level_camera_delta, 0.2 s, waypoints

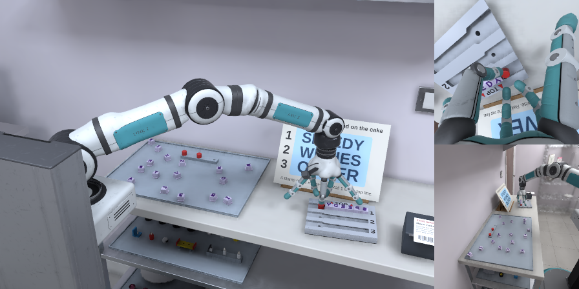R 318 799 1213, 0 100 0, 19 0 98, 32, tips 0 -24 146, 108 -35 134, 14 19 147, -14 19 146, -112 -36 129. Base. Camera 860, -1 45 89, 100 2 0

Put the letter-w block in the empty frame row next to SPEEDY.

R486499507500508500501t500500500i504498496m500500500r500500500l500499500 B500500500
